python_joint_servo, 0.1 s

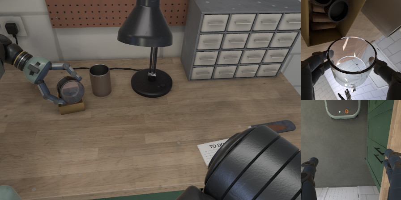R joints -32 113 122 0 -113 -58, 474 95 1161, 0 0 -100, 0 100 0, 126, tips 0 -75 146, 12 74 147, -12 74 147. L joints 93 83 135 56 -108 117, 214 642 1012, 81 -33 -49, 59 54 61, 71, tips 0 46 146, 12 -42 146, -12 -44 146. Torso joints 686. Camera 387 38 1547, 11 70 -70, 99 -12 4
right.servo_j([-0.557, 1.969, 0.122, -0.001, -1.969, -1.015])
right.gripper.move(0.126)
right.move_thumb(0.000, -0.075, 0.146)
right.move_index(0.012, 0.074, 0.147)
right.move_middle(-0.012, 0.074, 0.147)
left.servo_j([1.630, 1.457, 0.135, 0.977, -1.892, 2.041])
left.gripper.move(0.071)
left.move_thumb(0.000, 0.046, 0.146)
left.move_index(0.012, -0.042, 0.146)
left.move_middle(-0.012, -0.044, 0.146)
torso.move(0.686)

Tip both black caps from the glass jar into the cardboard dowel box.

left.servo_j([1.642, 1.443, 0.141, 1.028, -1.918, 2.121])
left.gripper.move(0.057)
left.move_thumb(0.000, 0.032, 0.145)
left.move_index(0.012, -0.031, 0.146)
left.move_middle(-0.012, -0.031, 0.146)
